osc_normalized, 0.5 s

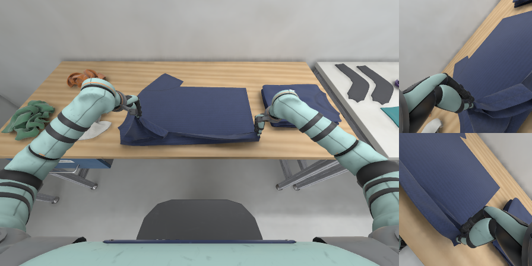R 460 -256 873, -37 0 -93, 93 9 -37, 0, tips 12 29 105, 18 41 105, 4 42 106. L 486 244 965, -3 0 -100, -99 10 3, 0, tips 11 -33 105, 18 -39 105, 4 -40 105. Base. Head 0 53. Camera 103 0 1414, 55 0 -84, 0 -100 0

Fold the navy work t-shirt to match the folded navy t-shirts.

[0.088, 0.001, -0.033, -0.016, 0.120, -0.033, 1.00, 0.000, 0.000, 0.000, 0.000, 0.000, 0.000, 0.000, 0.000, 0.000, 0.278, -0.009, -0.094, 0.012, 0.074, 0.047, 0.99, 0.000, 0.000, 0.000, 0.000, 0.000, 0.000, 0.000, 0.000, 0.000, 0.000, 0.000, 0.000, 0.000, 0.000]
